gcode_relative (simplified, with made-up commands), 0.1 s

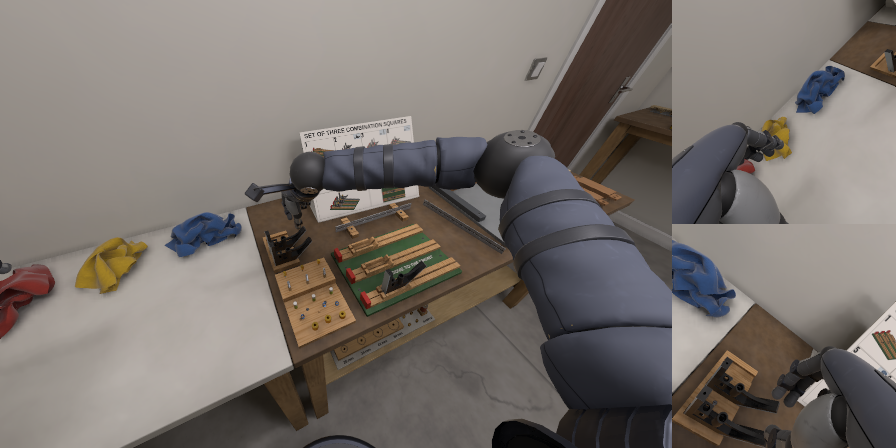R 618 -29 144, 2 1 -100, 98 20 2, 25, tips 15 26 124, 24 67 125, 6 67 125, -10 40 66, -21 39 59. L 371 371 306, 0 0 -100, -100 0 0, 96, tips 15 12 123, 21 -106 124, 4 -106 125, -13 -107 122, -28 -104 102. Base. Camera 131 -20 565, 72 -18 -68, -24 -97 0

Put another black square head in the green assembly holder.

T1 G91 G1 X11.2 Y13.6 Z-13.4
